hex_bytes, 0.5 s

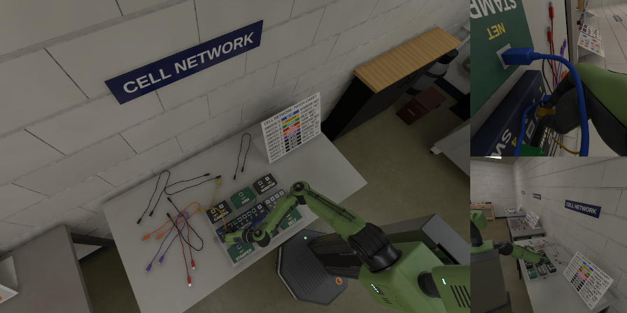R -17 1203 143, -40 69 61, -83 1 -56, 0, tips 11 38 123, 15 61 126, 7 45 62, -10 43 56. Base. Camera 2116, 2 91 42, 100 -2 0

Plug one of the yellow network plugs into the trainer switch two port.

7F680D7E5800800800FFF7FF8107FC800800800800800800800800800800800800
